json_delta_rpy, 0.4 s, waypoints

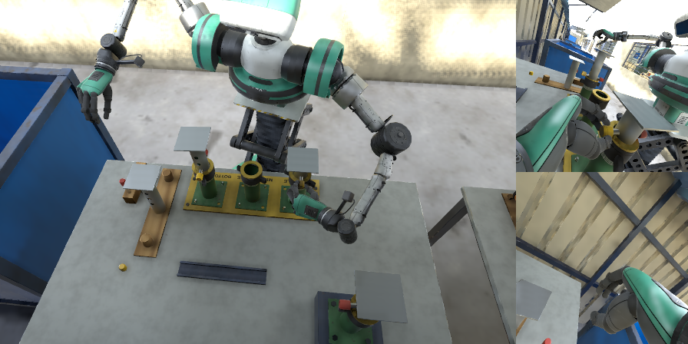R 490 -371 389, 47 5 -88, 88 10 47, 31, tips 15 23 125, 24 70 125, 6 69 126, -10 40 66, -22 39 59. L 365 253 199, -82 -41 -40, -38 91 -16, 14, tips 15 -30 124, 24 -59 126, 5 -59 125, -10 -43 56, -22 -42 51. Base. Camera 942 361 1074, -53 -24 -81, -40 92 -1

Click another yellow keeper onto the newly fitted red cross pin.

{"right": {"position": {"x": -0.5, "y": -0.5, "z": 0.1}, "thumb": {"thumb_x": -0.5, "thumb_y": -0.4, "thumb_z": 0.0}, "index": {"index_x": 0.0, "index_y": -0.6, "index_z": 0.0}, "ring": {"ring_x": 0.0, "ring_y": -0.6, "ring_z": -0.8}, "little": {"little_x": 0.5, "little_y": 0.3, "little_z": -0.9}}, "left": {"position": {"x": 3.0, "y": 1.2, "z": -0.6}, "rotation": {"roll": 0.0, "pitch": 0.1, "yaw": -0.1}, "grip": 0.00, "thumb": {"thumb_x": 2.2, "thumb_y": -13.1, "thumb_z": -3.5}, "index": {"index_x": -1.3, "index_y": 3.5, "index_z": -1.3}, "middle": {"middle_x": -0.3, "middle_y": 10.4, "middle_z": -4.9}, "ring": {"ring_x": -0.2, "ring_y": 0.4, "ring_z": 0.1}, "little": {"little_x": 0.5, "little_y": 0.1, "little_z": 0.3}}, "base": {"forward": -0.2, "left": 0.1, "turn_left": 0.0}}
